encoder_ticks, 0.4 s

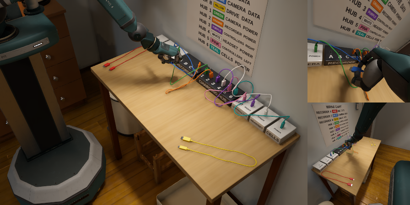R joints -60 60 89 -12 17, 377 592 90, -8 21 -98, 69 72 9, 5, tips 18 33 106, 18 60 108, 6 45 63. Torso joints 699. Base. Camera 1271 -73 897, -62 39 -68, 57 82 -5
1368,2726,3057,1911,2241,5,18,33,106,18,60,108,6,45,63,699,0,0,2048

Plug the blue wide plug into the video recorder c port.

1363,2745,2960,2011,2053,0,18,37,104,19,55,106,6,45,63,699,0,0,2048
